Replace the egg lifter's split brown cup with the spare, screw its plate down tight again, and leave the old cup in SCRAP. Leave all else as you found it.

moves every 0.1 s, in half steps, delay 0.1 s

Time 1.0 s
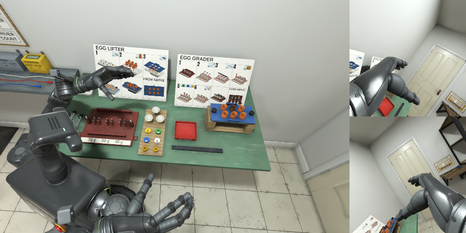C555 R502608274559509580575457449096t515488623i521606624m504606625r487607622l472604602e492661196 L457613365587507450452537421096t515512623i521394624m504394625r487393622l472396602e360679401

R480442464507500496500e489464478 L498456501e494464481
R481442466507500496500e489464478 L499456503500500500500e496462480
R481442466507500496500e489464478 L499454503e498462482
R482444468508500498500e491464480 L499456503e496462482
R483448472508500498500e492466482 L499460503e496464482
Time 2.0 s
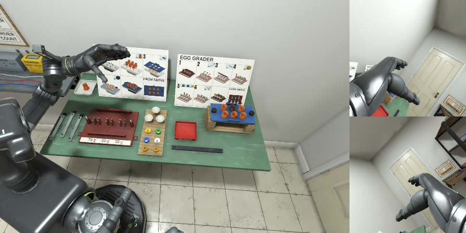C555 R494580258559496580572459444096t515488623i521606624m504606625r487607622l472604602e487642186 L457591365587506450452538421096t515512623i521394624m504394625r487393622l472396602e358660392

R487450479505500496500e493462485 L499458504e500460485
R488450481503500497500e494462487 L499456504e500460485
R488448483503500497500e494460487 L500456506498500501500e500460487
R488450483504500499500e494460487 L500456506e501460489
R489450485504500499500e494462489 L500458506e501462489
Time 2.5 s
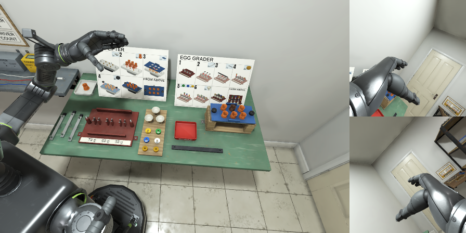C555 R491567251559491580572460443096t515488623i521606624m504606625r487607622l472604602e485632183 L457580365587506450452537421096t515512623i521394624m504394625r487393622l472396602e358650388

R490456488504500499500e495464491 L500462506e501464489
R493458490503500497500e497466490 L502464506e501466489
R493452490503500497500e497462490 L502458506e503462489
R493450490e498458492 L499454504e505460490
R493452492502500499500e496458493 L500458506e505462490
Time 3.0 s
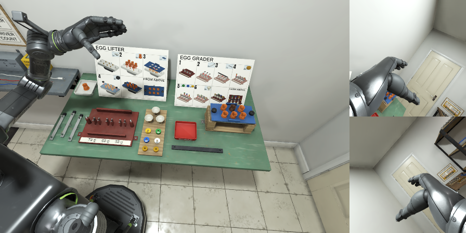C555 R489554247559487580571461442096t515488623i521606624m504606625r487607622l472604602e484620180 L458568365587506450452537421096t515512623i521394624m504394625r487393622l472396602e358638385

R494454494502500499500e496460493 L500460506e506464492
R494456495502500499500e498462494 L500460506498500501500e506466492
R495464497502500499500e503466497 L500468506e506472492
R496472499e504474499 L499476504e506480492
R498482501e502484499 L499486504e506492494
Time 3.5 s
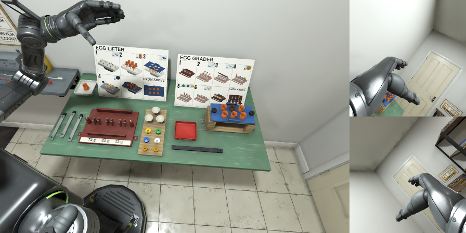C555 R488544245559486580571461441096t515488623i521606624m504606625r487607622l472604602e484611179 L458560366586506450452536420096t515512623i521394624m504394625r487393622l472396602e360630383

Le507500496
hold
hold
hold
R497496505
Lr500503501
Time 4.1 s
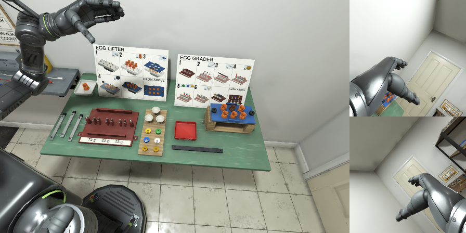C555 R488544244559486580571462441096t515488623i521606624m504606625r487607622l472604602e484610179 L458559366587506450452536420096t515512623i521394624m504394625r487393622l472396602e360631382

Li501500500m501500500r500525500l501510505
Li502500500m502500500r501555484l504540505
Lr502559458l507562484
Li502500500r502538446l506552457
Lr502513462l503525456
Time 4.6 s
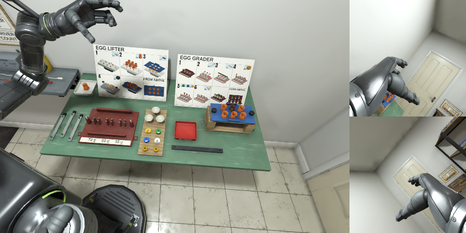C555 R488544245559486580571462441096t515488623i521606624m504606625r487607622l472604602e484610178 L458559366587506450452536420096t515512623i523395624m506394625r489455594l477450599e360631382

Ll500503473
Lr500500496l500500493
Lr500500498l501500498
Rr500498500 Ll501500498
Ri501500500m501500500r500475500l501490505 Ll500499497
Ri502500500m502500500r501445484l504460505 Ll500500499
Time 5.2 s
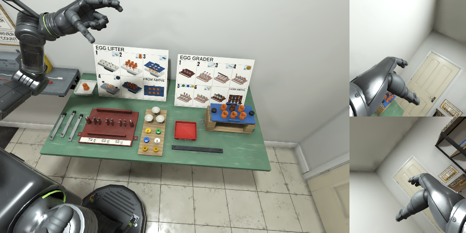C555 R488544245559486580571462441096t515488623i521606624m504606625r487605622l472604602e484610178 L458559366587506450452536420096t515512623i524395624m506394625r490460566l479462561e360631382

Rr502441459l507438484 Ll500500499
Ri502500500r502461446l506448457
Rr501487462l503475456
Rl500497475
Rr501500496l500500493
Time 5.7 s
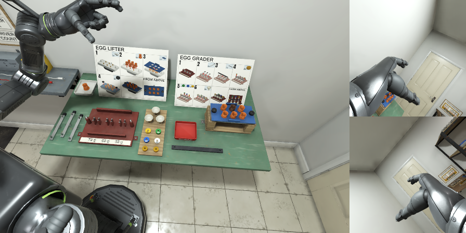C555 R488544245559486580571462441096t515488623i524605624m506606625r489540569l479538566e484610178 L458559366587506450452536420096t515512623i524395624m506394625r490460566l479461560e360631382

R502498508t500503501i500494501m500497500l501501495 L498502507t500497501i500506501m500503500
R516496518494496502500t500509501i500488501m500491500 L489510512504500505500t500491501i500512501m500509500
R533494532489492504500t500511501i500486501m500488500 L478524522507498510500t500488501i500514501m500512500
R552492551481488506500t500512500i500488500m500488500 L462540533512498517500t500488500i500512500m500512500
R565496567477486507500t500511500i500489500m500488500 L451554543516500524500t500489500i500511500m500512500
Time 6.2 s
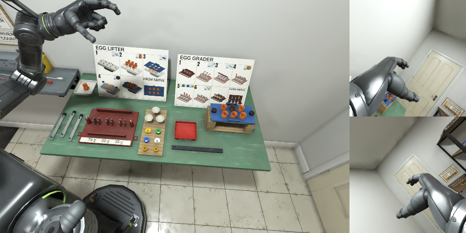C555 R491543247557489582573460444085t515496624i524594626m506598625r490540567l479539560e487609180 L456561368587510451451537421085t515504624i524406626m506402625r490460566l479461560e357630382

R571502578473486507500t500512500i500489500m500488500 L439566553522500529500t500487500i500511500m500512500
R570508583473486507500t500514500i500489500m501488500 L432576557525500532500t500486500i500511500m500512500
R568514588473486507500t500512500i500488500m501488500 L428580558526500536500t500488500i500505500m500512500
R563520593472486505500t500511500i500495500m500488500 L428580556526500536500t500497500i500505500m501505500
R558528597470486505500t500508500i500495500m500495500 L430580558526500536500t500498500i500503500m501505500
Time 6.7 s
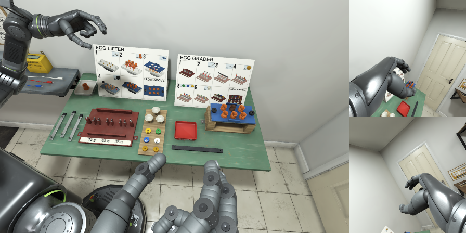C555 R508546266546512588582455464049t515515624i524576626m507580625r491540567l479539559e502606190 L441580380581540456442537428049t515485624i524422626m506421625r490460566l479461560e336631382

R555536600470486503500t500502500m500496500 L432582557526500536500t500497500
R550544604469484501500t500499500i500499500m500499500 L432578557525500534500t500490499i499505499m500506499r500500499l500499499
R542550606469484501500t500506499i499495499m500494499r500500499l500500499 L432580557525500534500t500499500i500501500m500501500r500499500l500499500
R535560611468484499500t500502500i500499500m500499500l500499500 L430582556526500536500t500501500r500500501
R527564607470484499500t500506499i500497499m500497499l500500499 L433580553525500534500t500503500r500500501l500500501
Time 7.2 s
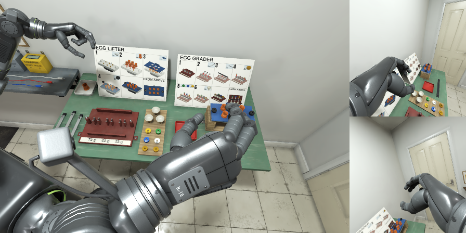C555 R522558294532540586586450491032t515523624i523570625m506570625r491540566l479539559e515603204 L420604396562573471431533436037t515479624i523427625m507427625r490460566l478461559e318631376

R518562597472484496500t500499500i500502500m500502500l500500501e536500554 L440572548522500531500
R512558584476484497500e518490530 L449562543521500527500
R503558577478486496500e489452499 L452558540520498525500
R497566583475484495500e469412482 L446564540521498527500
R488576590470480493500e466390500 L440572544522500531500
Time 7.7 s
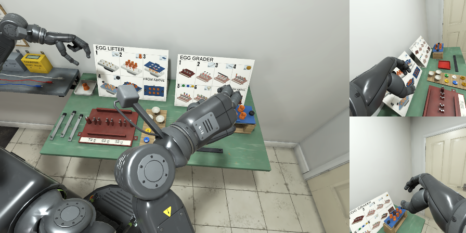C555 R526576317521559578585449515033t515523624i523571625m506571625r491540566l479539560e517595210 L406622408541590488423527442040t515481624i524426626m507426625r490460566l478461560e309631371

R478586597470476491500e482400531 L436580550523500533500
R471596599470474491500 L433584555525498534500
R462606598469472489500 L434586556526498536500
R453608590471472488500 L435586554526500536500
R442606581471470488500 L435584552525500534500
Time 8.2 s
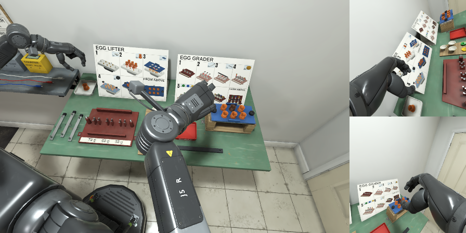C555 R519601341513577562574451546033t515523624i523571625m506571625r491540566l479539560e516572225 L388644422512599508417515446040t515481624i524426626m507426625r490460566l478461560e302632366

R434608575473468488500 L435586552527498533500
R422608566474466485500 L437586551528498535500
R414610559476464484500 L441590552525500534500
R407610550476462484500e502496627 L456598552520500525500
R403608543478462484500e512528624 L471606553514500517500
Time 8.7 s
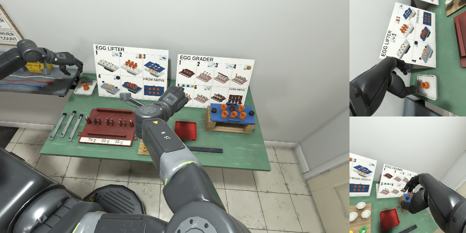C555 R502627356508588547553456573033t515523624i523571625m506571625r491540566l479539560e516565249 L372664435486595528415503447040t515481624i524426626m507426625r490460566l478461560e298634363

R403598533481462485500e516548610 L490602549507500508500
R410584522486466488500e513552594 L502592541
R426562513491472490500e503536575 L507570529
R445544505494480494500e495522556 L506548519
R470522499497488497500 L504524507
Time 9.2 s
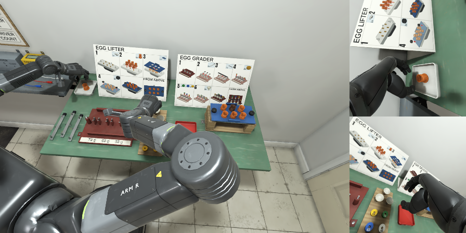C555 R478652364507594534522465591033t515523624i523571625m506571625r491540566l479539560e518574279 L368690448478592534415499447040t515481624i524426626m507426625r490460566l478461560e305643364

hold
R499498496
hold
hold
hold
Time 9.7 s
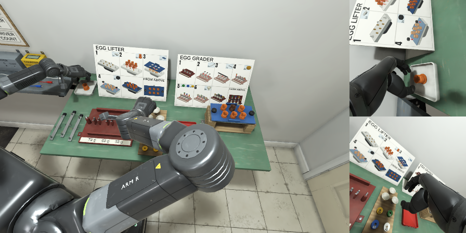C555 R476654364507594533518466592033t515523624i523571625m506571625r491540566l479539560e518575280 L369692448478592534415500447040t515481624i524426626m507426625r490460566l478461560e305644364

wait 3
R501496496 L501494496
R503494495 L501492496
R503496495
R501498496
hold
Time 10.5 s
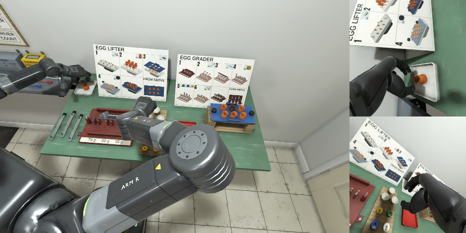C555 R476653364507594533518466592033t515523624i523571625m506571625r491540566l479539560e518574279 L369691448479592534415500447040t515481624i524426626m507426625r490460566l478461560e305644364

hold
L500514500
L499530503
L500536500503500501500
L502528499
L499526498
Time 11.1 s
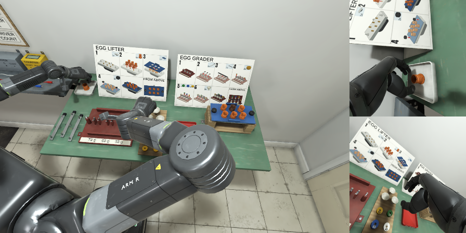C555 R476653364507594533518466592033t515523624i523571625m506571625r491540566l479539560e518574279 L369697449478591535415500447040t515481624i524426626m507426625r490460566l478461560e306646363

L499522498
L501514497500500500500
L501504497
hold
hold
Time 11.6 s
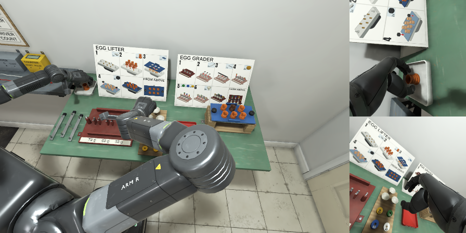C555 R476653364507594533518466592033t515523624i523571625m506571625r491540566l479539560e518574279 L368701449478591535415500447040t515481624i524426626m507426625r490460566l478461560e307647363

Lt500495500i500506500m500506500
Lt500489500i500512500m500511500
Lt500489501i500513500m500512500
Lt500490501i500507500m500506500
Lt500500499m500501499
Lt501493497i499505498m499503498r500500499l501500499
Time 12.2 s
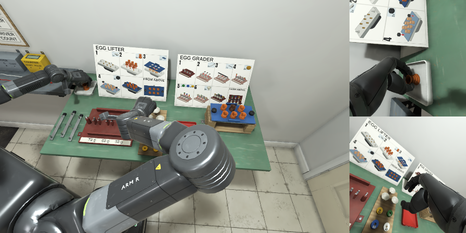C555 R476653363507594533518466592033t515523624i523571625m506571625r491540566l479539560e518574279 L368701449478591535415500447023t515474626i524436626m507436626r490460566l478461560e307647363

Lt502486495i498508497m499507497r500500497l501500497
Lt502481495i498509497m499508497
L501486497t502485496i499508497m500506498r500500497l501500497
L501464497r500500497l501500498
L503444491500502500500t502485496i499509497r500500497l500500498
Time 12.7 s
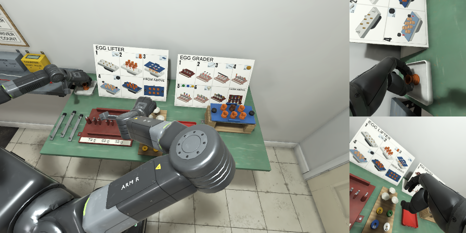C555 R476653364507594533518466592033t515523624i523571625m506571625r491540566l479539560e518574279 L368699449478591535415500447021t515473624i524437625m506437625r490460562l479461556e306647363

L505438477500508500500m500506498r500500497l500500498
L511434457500516500500
L519430433500524500500t502484496m500507498r500500497l500499498
L535434420500530500500i498509497m500507497l500499498e465462488
L555444416500534500500t502483495r500499498l500499498
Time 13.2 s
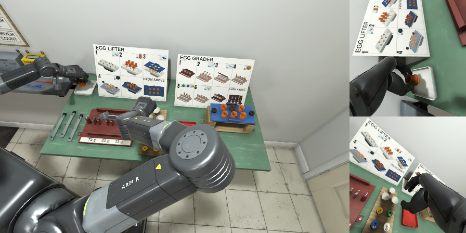C555 R476653364507594533518466592033t515523624i523571625m506571625r491540566l479539560e518574279 L373682437484591538408500461021t515473624i525437625m506437625r491460558l479460553e299639361

L575458418498534501500l500499498
L589472424498534501500r499499499
L592482431498532501500
L584486440500528500500r499499499l500499499
L567488452499522498500
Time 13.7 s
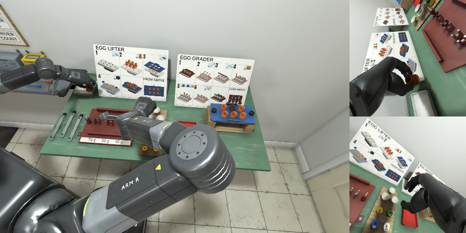C555 R476653364507594533518466592033t515523624i523571625m506571625r491540566l479539560e518574279 L394676419495591541401499488021t515472624i525437625m506437625r490459557l478458551e304640365

L549492463499516498500
L529494478500510500500r500498499
L513496489
hold
hold
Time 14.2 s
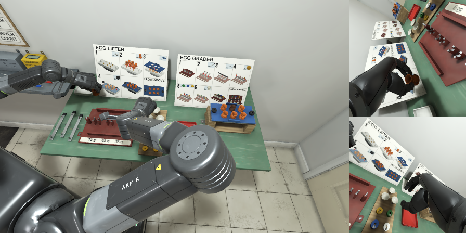C555 R476653363507594533518466592033t515523624i523571625m506571625r491540566l479539560e518574279 L401675414498591541400499496021t515472624i525437625m506437625r490457556l478458551e307642367

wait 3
L497500499
hold
L499498498
hold
hold
R501498497
R510496497499502498500
R522492495498504494500
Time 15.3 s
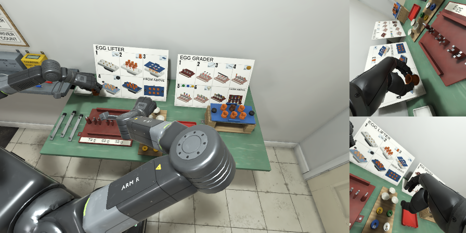C555 R476653363507594533518466592033t515523624i523571625m506571625r491540566l479539560e518574279 L401675414498591541400500496021t515472624i525437625m506437625r490457556l478458550e307642366

R537488490500506492500
R552484486499508490500
R567480481498510488500
R581476477496512487500
R591472469495514485500
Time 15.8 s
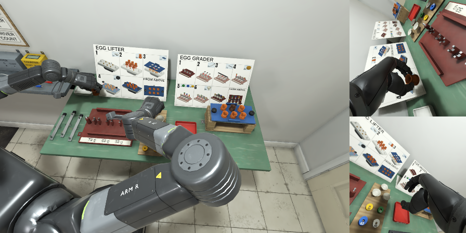C555 R489650361517594531522466591033t515523624i523571625m506571625r491540566l479539560e519571269 L401675414498591541400500496021t515472624i525437625m506437625r490457556l478458550e307642366

R595470462493516485500
R599470454494518487500
R601470447493518490500
R598472440493518492500
R592476433492516494500
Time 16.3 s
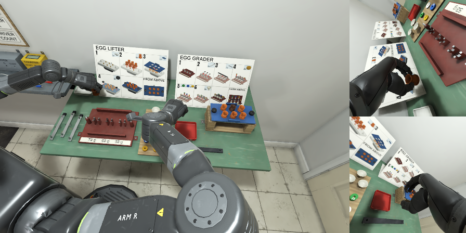C555 R512644351529593524530468590033t515523624i523571625m506571625r491540566l479539560e520570254 L401675414498591541400500496021t515472624i525437625m506437625r490457556l478458550e307642366

R583484432493514498500
R571492433492510502500e501534418
R558500438494508506500e504546421
R544508446494504508500e505554429
R530514455497498511500e504560438
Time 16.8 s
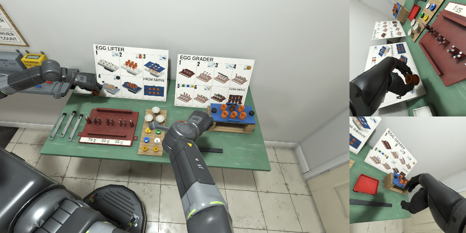C555 R533641333530594514540474588034t515523624i523571625m506571625r491540566l479539560e521580228 L401675414498591541400500496021t515472624i525437625m506437625r490457556l478458550e307642366

R517520467500492513500e504566446
R503522482500488515500e507566462
R490524495502484514500e509572476
R481522506504480513500e510572484
R472520517506476511500e511570496
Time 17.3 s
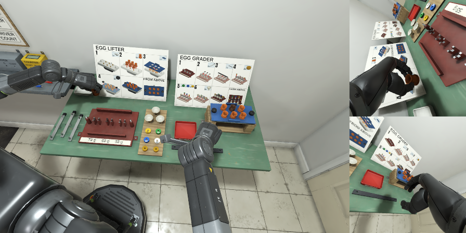C555 R535646327519597517535478591034t515523624i523571625m506571625r491540566l479539560e522594219 L401675414498591541400500496021t515472624i525437625m506437625r490457556l478458550e307642366

R464518526505474509500e514566504
R458514532507472508500e514562512
R455508535509472508500e513554521
R455504537510472505500e512548524
R455498537509474503500e512540526
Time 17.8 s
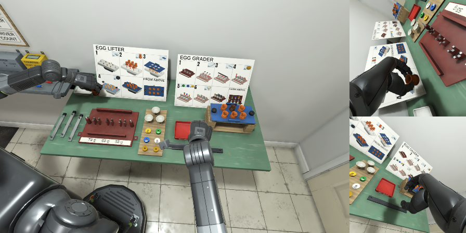C555 R526651334505597525515474595034t515523624i523571625m506571625r491540566l479539560e525611221 L401675414498591541400500496021t515472624i525437625m506437625r490457556l478458550e307642366

R456496535509476501500e511532528
R462494531506478500500e510524526 Lt503483495i497510498
R466496525506482500500e508516525
R471492522506486500500
R478494515504488501500
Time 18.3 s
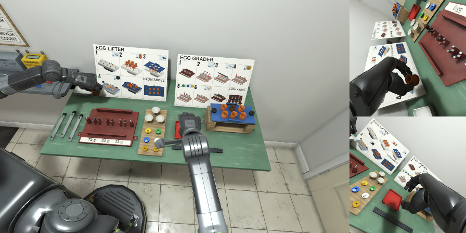C555 R515650343498595532496468595034t515523624i523571625m506571625r491540566l479539560e528618227 L401675414498591541400500496021t516472624i524437626m506437625r490457556l478458550e307642366

R486496509502492499500
hold
hold
hold
hold
hold
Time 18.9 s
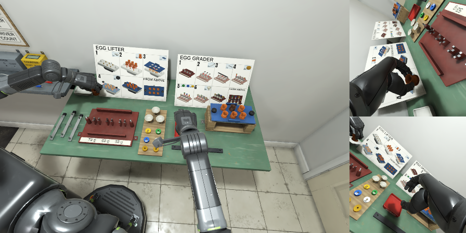C555 R512650345497594534491466594034t515523624i523571625m506571625r491540566l479539560e528620230 L401675414498591541400500496021t516472624i523436626m506437625r490457556l478458550e307642366

R496500501
Lt501483495i499511496m500506498
hold
hold
hold
B501497501
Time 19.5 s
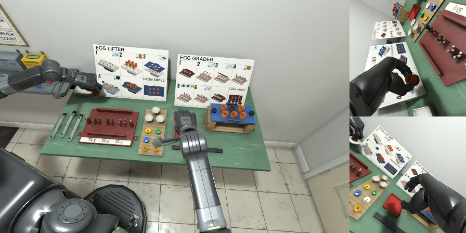C555 R512650345496594534491466594034t515523624i523571625m506571625r491540566l479539560e528620230 L401675414498591541400500496021t515472624i524437626m506437625r490457556l478458550e307642366

B502492503
B503486505
B505480506
B506474508
B507470510
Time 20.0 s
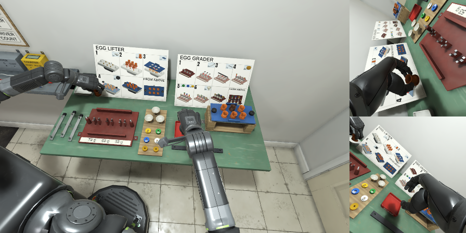C555 R517649345496594534489466593034t515523624i523571625m506571625r491540566l479539560e535620230 L405675412498591541400500495021t515472624i524437626m506437625r490457556l478458550e312642364

B509465512
B510460513
B511455514
B512452516
B513449517
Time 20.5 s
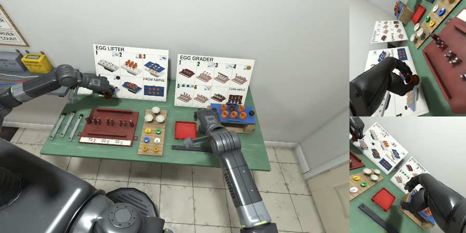C555 R537650347494594533484466593034t515523624i523571625m506571625r491540566l479539560e562620233 L422675408495591541401500489021t515472624i524437626m506437625r490457556l478458550e332642354

B514444518
B514441519
B515438520
B516437521
B517435522
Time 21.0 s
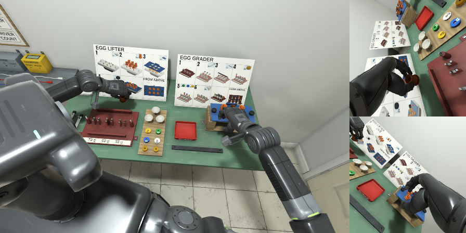C555 R562650350492594533478466592034t515523624i523571625m506571625r491540566l479539560e590620237 L443675403493591541402500483021t515472624i524437626m506437625r490457556l478458550e353642344

B517434522
B517433522
B517431522
B517432522
B517433522
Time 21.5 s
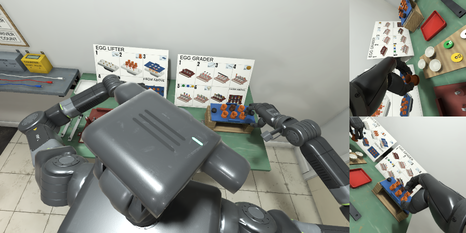C555 R592650356489594532471466589034t515523624i523571625m506571625r491540566l479539560e629620246 L469675399489591540403500475021t515472624i524437626m506437625r490457556l478458550e384642333

B517435522
B516436521
B516438520
B515441519
B515442519
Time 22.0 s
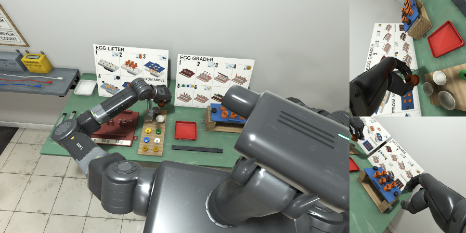C555 R620650365487594531464466587034t515523624i523571625m506571625r491540566l479539560e667620258 L494675398486591539406500467021t515472624i524437626m506437625r490457556l478458550e415642325

B513446518
B512450517
B511454515
B511458514
B509463512
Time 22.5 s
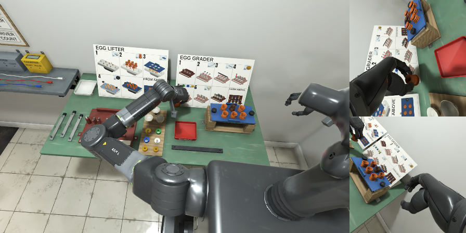C555 R642650373485594530458466584034t515523624i523571625m506571625r491540566l479539560e696620270 L514675398483591538408499461021t515472624i524437626m506437625r490457556l478458550e441642320

B508467511
B507472509
B506477507
B504484505
B502489504
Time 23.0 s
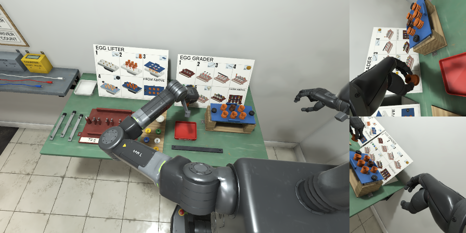C555 R655650379483594530455466583034t515523624i523571625m506571625r491540566l479539560e715620279 L526675399482591537409499458021t515472624i524437626m506437625r490457556l478458550e458642318

B501494502
hold
hold
hold
hold
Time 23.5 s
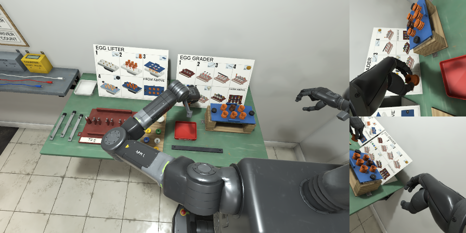C555 R656650379484594530455466582034t515523624i523571625m506571625r491540566l479539560e716620279 L527675399482591537410500457021t515472624i524437626m506437625r490457556l478458550e459642318

R497500499 L500502500
R478506503500504500500 L501520502499502498500
R452514507500508500500 L499542504497506497500
R422524512500514500500 L498568507494510495500
R400530517500520500500 L497584509494512495500
